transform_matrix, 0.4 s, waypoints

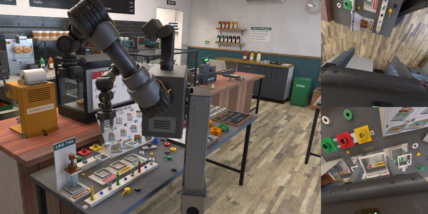R 421 -238 239, 0 0 -100, -54 -84 0, 60. L 438 180 564, 0 0 -100, -87 50 0, 110. Base. Camera -60 1241 856, 10 -95 -29, -99 -12 3
right matrix: 0.844 -0.536 0.004 0.421 -0.536 -0.844 -0.002 -0.238 0.004 0.000 -1.000 0.239; gripper: 0.060
left matrix: -0.497 -0.868 0.003 0.438 -0.868 0.497 0.001 0.180 -0.002 -0.002 -1.000 0.564; gripper: 0.110
base: 0.000 0.000 0.000

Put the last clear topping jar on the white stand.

right matrix: 0.857 -0.515 -0.003 0.348 -0.515 -0.857 0.006 -0.204 -0.006 -0.004 -1.000 0.167; gripper: 0.055
left matrix: -0.497 -0.868 0.003 0.438 -0.868 0.497 0.001 0.180 -0.002 -0.003 -1.000 0.564
